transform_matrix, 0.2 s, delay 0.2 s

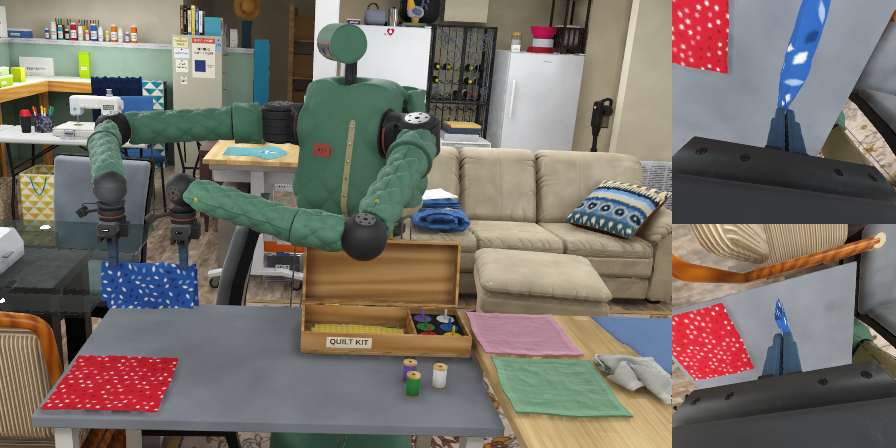R 741 -378 204, -1 -1 -100, -89 -45 2, 2. L 660 -208 204, -1 0 -100, -89 -45 1, 2. Base. Camera 2056 879 836, -87 -40 -28, -43 90 5
right matrix: 0.452 -0.892 -0.014 0.741 -0.892 -0.452 -0.008 -0.378 0.001 0.016 -1.000 0.204; gripper: 0.002
left matrix: 0.454 -0.891 -0.009 0.660 -0.891 -0.454 -0.002 -0.208 -0.002 0.010 -1.000 0.204; gripper: 0.002
base: 0.000 0.000 0.000

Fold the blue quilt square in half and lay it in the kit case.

right matrix: 0.453 -0.889 -0.065 0.714 -0.892 -0.452 -0.033 -0.317 0.000 0.073 -0.997 0.209
left matrix: 0.455 -0.888 -0.067 0.631 -0.891 -0.454 -0.027 -0.147 -0.006 0.072 -0.997 0.209; gripper: 0.001
